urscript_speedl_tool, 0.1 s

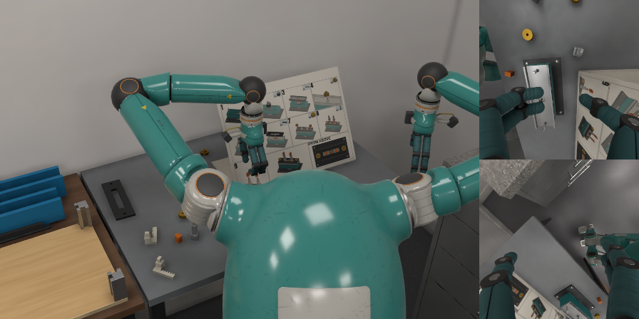R 468 873 1260, 0 100 -1, -16 -1 -99, 126, tips 0 -75 146, 12 74 147, -12 74 147. L 31 921 1278, 0 100 -2, -37 2 93, 49, tips 0 38 138, 12 -29 131, -12 -28 131. Base. Camera 1060, 0 57 82, 100 0 0

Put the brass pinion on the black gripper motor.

speedl(in_tool([0.000, 0.000, 0.000, 0.00, 0.00, 0.00]), a=5) # right
rq_move(0) # right
set_thumb([0.000, 0.000, 0.000]) # right
set_index([0.000, 0.000, 0.000]) # right
set_middle([0.000, 0.000, 0.000]) # right
speedl(in_tool([0.086, 0.058, 0.021, 0.02, -0.03, 0.17]), a=5) # left
rq_move(180) # left
set_thumb([0.000, -0.015, 0.006]) # left
set_index([0.000, 0.000, 0.000]) # left
set_middle([0.000, 0.000, 0.000]) # left
set_base([0.000, 0.000, 0.00])
